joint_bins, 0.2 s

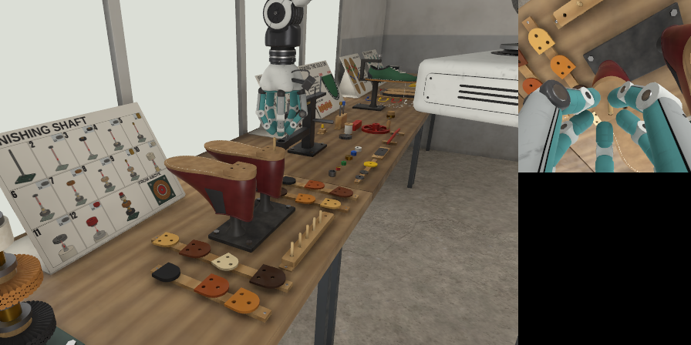R joints -21 30 116 0 33 -4, 499 173 238, 1 0 -100, 90 44 1, 25, tips 0 -21 147, 19 -6 147, 12 17 147, -12 17 147, -19 -6 147. Torso joints 836. Camera -109 771 464, 70 -61 -37, -66 -75 -1

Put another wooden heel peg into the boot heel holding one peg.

125 114 157 128 113 131 43 128 128 128 128 128 128 128 128 128 128 128 128 128 128 128 128
